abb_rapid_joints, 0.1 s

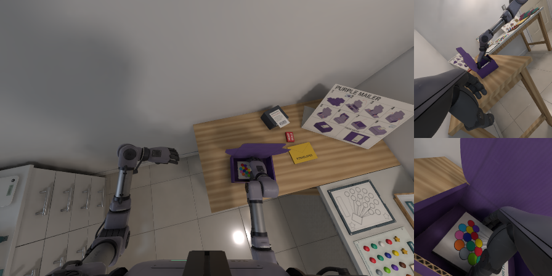R joints -24 -3 109 -2 -45 -1, 342 -256 17, 4 0 -100, 100 0 4, 96, tips 15 -15 122, 25 99 126, 5 99 126, -15 99 122, -40 104 102. L joints -3 19 111 71 -94 -71, 363 191 121, 1 -26 -96, -3 96 -26, 42, tips 15 -19 125, 23 -75 126, 5 -75 125, -13 -75 122, -34 -76 109. Torso joints 569. Base. Head 0 69. Camera 216 0 856, 36 0 -93, 0 -100 0
T_ROB_R: MoveAbsJ [-24.3,-3.2,109.2,-2.1,-45.4,-1.3], vmax, fine, tool0;
T_ROB_R: g_MoveTo 96.0;
T_ROB_R: Set_thumb [14.9,-15.2,121.6];
T_ROB_R: Set_index [25.3,98.9,125.7];
T_ROB_R: Set_middle [5.0,99.0,125.7];
T_ROB_R: Set_ring [-15.5,99.4,121.9];
T_ROB_R: Set_little [-40.1,103.7,101.6];
T_ROB_L: MoveAbsJ [-3.0,18.9,111.4,71.4,-93.9,-71.2], vmax, fine, tool0;
T_ROB_L: g_MoveTo 41.9;
T_ROB_L: Set_thumb [15.4,-18.5,124.7];
T_ROB_L: Set_index [23.0,-75.4,125.5];
T_ROB_L: Set_middle [5.0,-75.5,125.3];
T_ROB_L: Set_ring [-13.3,-75.3,121.7];
T_ROB_L: Set_little [-34.2,-76.1,109.4];
Set_torso [568.8];
Set_base [0.0,0.0,0.0];
Set_head [0.1,68.8];

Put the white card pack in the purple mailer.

T_ROB_R: MoveAbsJ [-24.4,-3.3,108.9,-2.3,-44.9,-1.3], vmax, fine, tool0;
T_ROB_R: g_MoveTo 84.2;
T_ROB_R: Set_thumb [14.3,-6.0,123.6];
T_ROB_R: Set_index [24.3,88.5,127.4];
T_ROB_R: Set_middle [5.0,92.2,126.0];
T_ROB_R: Set_ring [-15.5,96.0,122.4];
T_ROB_R: Set_little [-40.5,102.9,102.3];
T_ROB_L: g_MoveTo 41.7;
T_ROB_L: Set_thumb [15.3,-18.7,124.7];
T_ROB_L: Set_index [23.3,-75.3,125.5];
T_ROB_L: Set_middle [5.0,-76.1,125.2];
T_ROB_L: Set_ring [-13.4,-75.6,121.7];
T_ROB_L: Set_little [-34.5,-76.1,109.3];
Set_head [0.0,68.8];
